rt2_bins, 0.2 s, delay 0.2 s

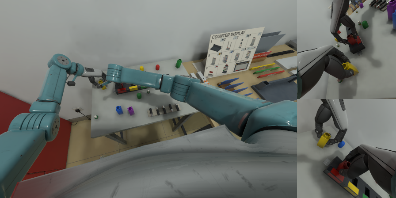R 555 62 58, 2 0 -100, 100 4 2, 21, tips 15 27 124, 21 63 125, 4 63 125. L 590 176 51, 0 0 -100, -31 95 0, 21, tips 15 -28 124, 21 -63 126, 4 -65 125. Base. Camera 130 -16 552, 48 -12 -87, -25 -97 0

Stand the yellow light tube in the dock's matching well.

0 128 128 128 128 128 127 196 127 121 129 128 133 129 128 131 129 128 128 128 128 128 128 238 128 128 128 128 128 128 128 128 128 128 128 128
